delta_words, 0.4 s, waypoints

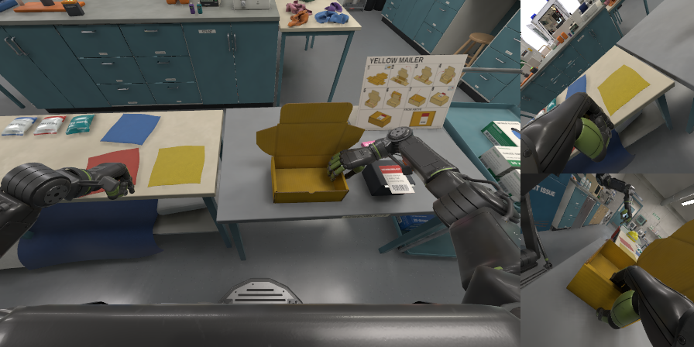R 286 589 406, -28 96 -4, -95 -28 -11, 30, tips 15 24 125, 21 69 125, 4 69 125, -12 70 122, -27 72 109. L -378 490 291, 1 100 0, 0 0 -100, 0, tips 21 -44 80, 17 -48 124, 6 -43 74, -10 -40 66, -22 -38 60. Base. Head 0 54. Camera 1429, 0 81 59, 100 0 0

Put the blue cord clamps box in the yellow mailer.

R right 10 up 68 near 6 cw 10 tipright 8 open 8t500495500i500505500m500506500r500505500l500505500 L right 0t501499500i500500500m500500500r500500500l500500500 B500500500
